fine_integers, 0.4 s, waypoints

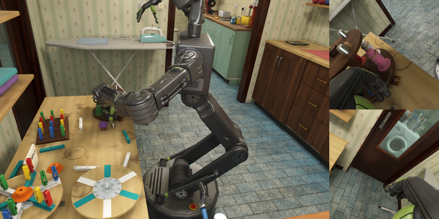R 286 -400 1208, 0 0 -100, 100 0 0, 96, tips 15 -12 123, 21 106 124, 4 106 125, -13 107 122, -28 104 102. L 383 175 825, 0 0 -100, -5 100 0, 29, tips 15 -24 124, 24 -69 125, 6 -69 125, -10 -40 66, -21 -39 60. Base. Camera 106 1141 1437, 2 -87 -49, -100 -6 5
28635,-39986,120765,-22203,-22204,-12,9600,1494,-1205,12306,2111,10567,12423,395,10634,12532,-1255,10670,12162,-2816,10437,10222,38281,17455,82500,831,-31399,20,2947,1469,-2446,12398,2386,-6873,12516,620,-6913,12527,-971,-4025,6596,-2102,-3889,5966,0,0,0

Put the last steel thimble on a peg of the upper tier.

28663,-39984,120761,-22200,-22201,-25,9600,1492,-1200,12307,2112,10562,12425,393,10631,12533,-1256,10666,12164,-2816,10434,10224,38296,17432,80148,820,-31396,24,2556,1473,-2700,12399,2387,-6615,12514,619,-6610,12529,-975,-4036,6596,-2124,-3931,5930,2,-2,2
